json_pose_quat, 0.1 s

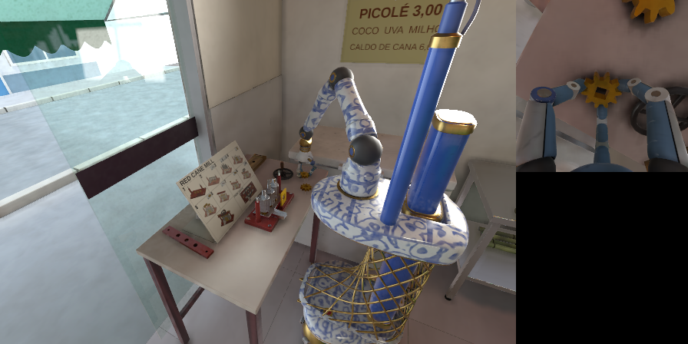R 368 -278 15, 0 0 -100, 96 27 0, 47, tips 0 -35 147, 29 17 147, -23 13 147. Base. Camera 25 886 772, 41 -74 -53, -89 -46 -4
{"arm": {"position": [0.368, -0.278, 0.015], "rotation": [0.001, 0.606, 0.795, -0.001], "gripper": 0.047, "thumb": [0.000, -0.035, 0.147], "index": [0.029, 0.017, 0.147], "middle": [-0.023, 0.013, 0.147]}, "base": [0.000, 0.000, 0.000]}

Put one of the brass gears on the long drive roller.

{"arm": {"position": [0.368, -0.279, 0.014], "rotation": [0.002, 0.606, 0.795, -0.002], "gripper": 0.028, "thumb": [0.000, -0.018, 0.141], "index": [0.011, 0.007, 0.139], "middle": [-0.010, 0.005, 0.139]}}
